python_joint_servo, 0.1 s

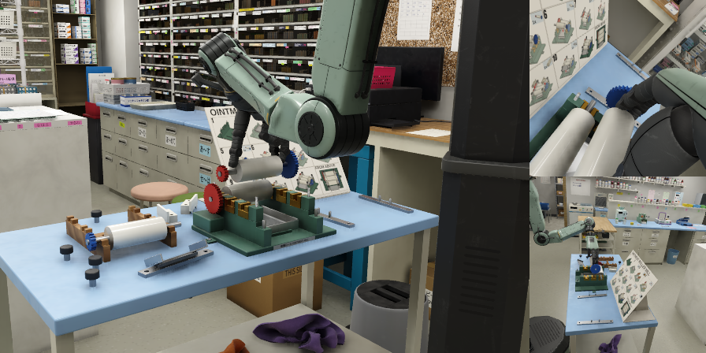R joints 27 3 113 -39 -110 74, 389 -290 176, 1 1 -100, -44 -90 -1, 115, tips 19 -11 148, 31 123 150, 8 123 150, -14 52 67. Torso joints 834. Base. Camera -135 867 420, 39 -89 -22, -92 -40 2
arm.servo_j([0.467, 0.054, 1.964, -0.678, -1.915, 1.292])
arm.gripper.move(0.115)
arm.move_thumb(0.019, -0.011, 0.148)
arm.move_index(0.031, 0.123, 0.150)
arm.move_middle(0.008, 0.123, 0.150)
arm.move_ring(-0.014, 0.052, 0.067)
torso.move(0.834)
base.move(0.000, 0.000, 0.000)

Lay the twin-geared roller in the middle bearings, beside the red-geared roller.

arm.servo_j([0.475, 0.041, 1.918, -0.689, -1.889, 1.345])
arm.gripper.move(0.101)
arm.move_thumb(0.020, 0.032, 0.152)
arm.move_index(0.029, 0.100, 0.154)
arm.move_middle(0.008, 0.103, 0.150)
